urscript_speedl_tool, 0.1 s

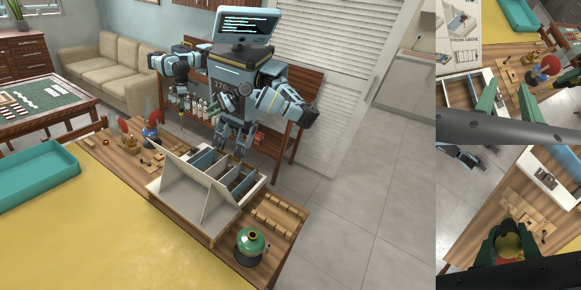R -160 631 1216, -1 100 0, 25 0 -97, 32. L -1 577 1047, -79 60 -9, -29 -23 93, 34. Base. Camera 942, 4 59 80, 100 -7 0

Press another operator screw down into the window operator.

speedl(in_tool([0.000, 0.000, 0.000, 0.00, 0.00, 0.00]), a=5) # right
rq_move(255) # right
speedl(in_tool([-0.143, 0.037, 0.170, 0.58, -0.27, -0.29]), a=5) # left
rq_move(176) # left
set_base([0.000, 0.000, 0.00])
